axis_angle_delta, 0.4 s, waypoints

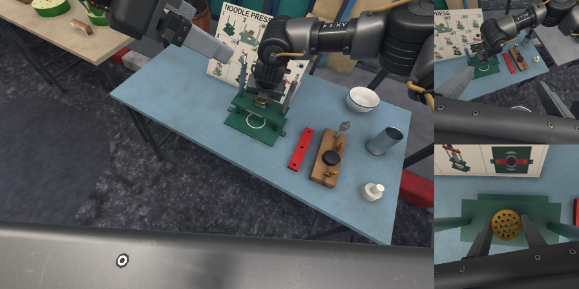R 643 -127 141, 40 -9 -91, -23 -97 0, 50. L 402 40 511, 38 -67 -64, -86 -50 1, 110. Base. Camera 119 4 669, 52 3 -85, 6 -100 0

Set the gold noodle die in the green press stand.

right position: 0.0 0.0 -1.0; rotation: -0.18 -0.84 0.52 0.2; gripper: 4.0
left position: 0.0 0.1 -0.1
base: 0.0 0.0 -0.1
